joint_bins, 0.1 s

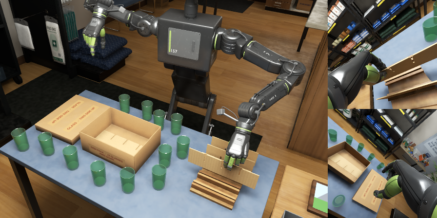R joints 7 101 29 130 -85 82 -134, 372 -322 402, 0 0 -100, 100 0 0, 43, tips 15 7 125, 16 86 126, 6 44 74, -10 40 66, -21 39 60. L joints 75 69 -88 98 57 -43 42, 566 361 144, 8 -2 -100, -100 2 -8, 0, tips 15 -39 124, 23 -52 125, 6 -54 125, -10 -43 56, -22 -42 51. Torso joints 467. Base. Camera 1390 402 981, -75 -29 -60, -38 92 3

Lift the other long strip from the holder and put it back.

128 128 128 128 128 128 128 113 128 128 128 128 128 128 128 128 128 128 128 128 128 128 128 127 127 125 126 125 131 131 1 128 128 128 128 128 128 128 128 128 128 128 128 128 128 128 128 128 128 128
